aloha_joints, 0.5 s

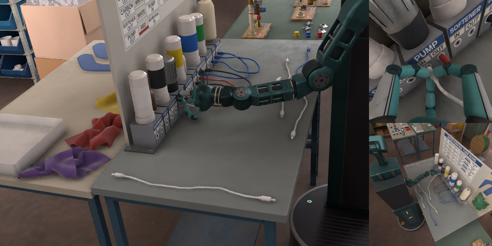R joints 66 22 64 64 22 87, 218 -617 42, -26 -84 -48, -40 55 -73, 10, tips 0 -11 134, 13 7 135, -13 7 135. Torso joints 661. Base. Camera 1612 21 850, -79 -36 -50, -36 93 -12
[1.158, 0.391, 1.112, 1.117, 0.387, 1.516, 0.07, 0.000, -0.011, 0.134, 0.013, 0.007, 0.135, -0.013, 0.007, 0.135, 0.661, 0.000, 0.000, 0.000]

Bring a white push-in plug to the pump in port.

[1.156, 0.393, 1.110, 1.121, 0.387, 1.513, 0.08, 0.000, -0.013, 0.134, 0.014, 0.008, 0.135, -0.014, 0.008, 0.135, 0.661, 0.000, 0.000, 0.000]
